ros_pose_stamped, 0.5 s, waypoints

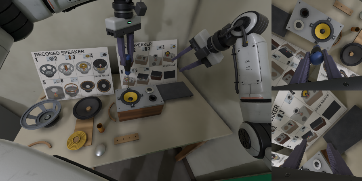R 652 -35 251, 37 51 -78, -27 -74 -62, 57. L 536 195 292, 0 0 -100, -92 40 0, 33. Base. Head 18 46. Camera 146 25 536, 66 22 -72, 31 -95 0
right_pose: {position: {x: 0.6515, y: -0.0347, z: 0.2507}, orientation: {x: -0.922, y: 0.193, z: -0.135, w: 0.306}}
right_gripper: {position: 0.0565}
left_pose: {position: {x: 0.5357, y: 0.1946, z: 0.2918}, orientation: {x: 0.548, y: -0.837, z: 0.000, w: 0.000}}
left_gripper: {position: 0.0330}
base: {forward: 0.0000, left: 0.0000, turn_left: 0.000}
head: {pan: 0.318, tilt: 0.801}

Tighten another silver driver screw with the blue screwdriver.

right_pose: {position: {x: 0.6519, y: -0.0343, z: 0.2505}, orientation: {x: -0.922, y: 0.193, z: -0.135, w: 0.306}}
left_pose: {position: {x: 0.5355, y: 0.1955, z: 0.2888}, orientation: {x: 0.075, y: -0.997, z: 0.001, w: 0.002}}
left_gripper: {position: 0.0011}
base: {forward: 0.0000, left: -0.0001, turn_left: 0.000}
head: {pan: 0.317, tilt: 0.801}
